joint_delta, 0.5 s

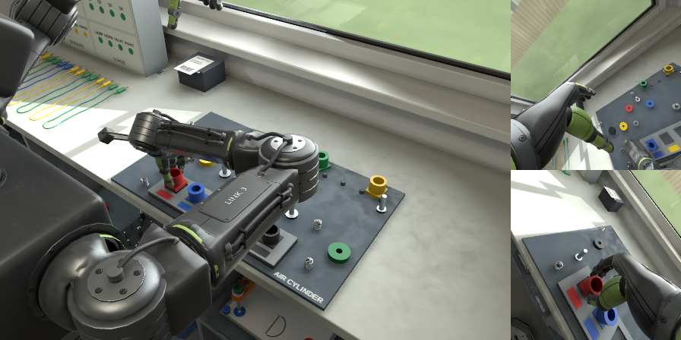R joints 86 3 -97 103 49 -75 78, 407 137 57, 0 -1 -100, 87 49 -1, 31, tips 15 22 124, 24 68 126, 6 69 125, -10 42 56, -22 41 51. L joints 110 20 -56 85 70 -115 56, 490 86 425, 0 0 -100, -100 0 0, 96, tips 15 12 123, 21 -106 124, 4 -106 125, -13 -107 122, -28 -104 102. Torso joints 402. Base. Camera -62 -485 709, 59 48 -65, 61 -79 -2

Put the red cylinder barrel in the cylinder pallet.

R493497493497490496508486t501512497i499493499m500495499r500500500l500500500 B500500500
